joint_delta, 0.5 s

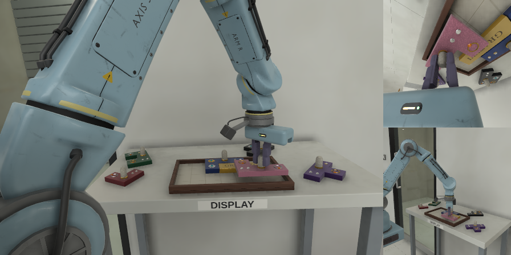R joints 42 28 2 111 -13 47 -5, 411 -305 69, 0 0 -100, 73 68 0, 16. Torso joints 478. Camera -127 -174 284, 97 5 -23, 4 -100 -6

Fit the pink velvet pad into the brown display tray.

R499501500506501493503490
